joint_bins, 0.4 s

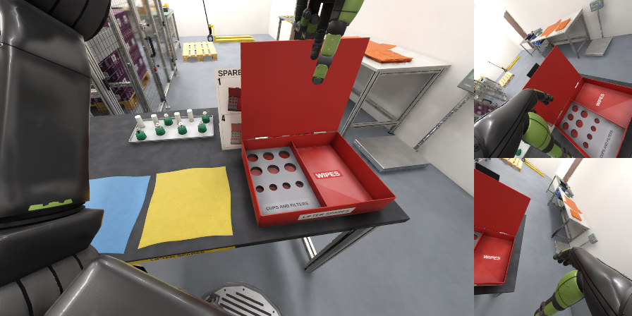R joints -12 132 41 78 119 -81 17, 454 -366 433, 0 0 -100, 100 0 0, 96, tips 15 -12 123, 21 106 124, 4 106 125, -13 107 122, -28 104 102. L joints 134 16 -84 88 97 -98 72, 427 3 394, 0 0 -100, -100 0 0, 96, tips 15 12 123, 23 -105 124, 6 -106 125, -10 -40 66, -21 -39 60. Torso joints 364. Base. Head 20 46. Camera 97 25 484, 65 24 -72, 34 -94 0

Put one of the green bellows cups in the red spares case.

128 128 128 128 128 128 128 255 128 128 128 128 128 128 128 128 128 128 128 128 128 128 128 130 159 128 174 125 120 142 172 128 114 129 128 143 129 128 142 128 128 128 128 128 128 128 128 128 128 128 128 128
